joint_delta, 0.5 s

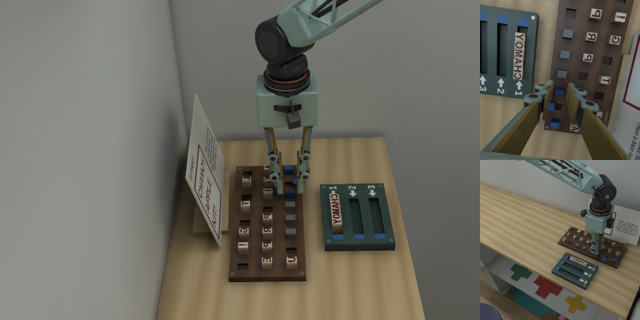R joints -45 50 80 0 51 45, 675 642 947, -1 -1 -100, 0 100 -1, 29. Torso joints 144. Base. Camera -440 648 1850, 80 7 -60, 4 -100 -6

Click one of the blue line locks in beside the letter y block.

R500509507500480500500 B500500500
